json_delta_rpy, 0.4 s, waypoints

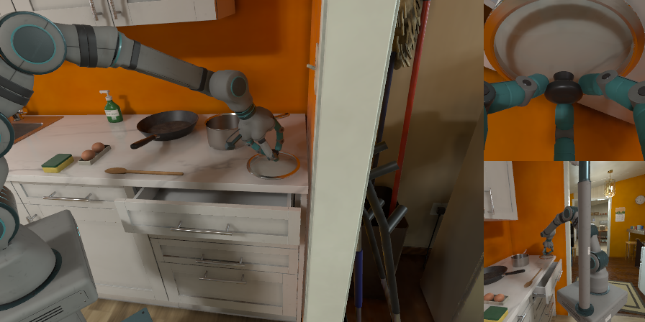R 757 -30 975, 50 -3 -87, 48 84 25, 31, tips 0 -29 178, 24 14 178, -16 10 178. Camera 213 -678 1429, 47 73 -50, 82 -57 -7

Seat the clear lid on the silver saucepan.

{"arm": {"position": {"x": 2.1, "y": 63.0, "z": 71.2}, "rotation": {"roll": 0.1, "pitch": -2.7, "yaw": 4.5}, "grip": 0.08, "thumb": {"thumb_x": 0.0, "thumb_y": 22.6, "thumb_z": -11.5}, "index": {"index_x": -29.4, "index_y": -15.8, "index_z": -19.1}, "middle": {"middle_x": 25.9, "middle_y": -16.0, "middle_z": -20.0}}}
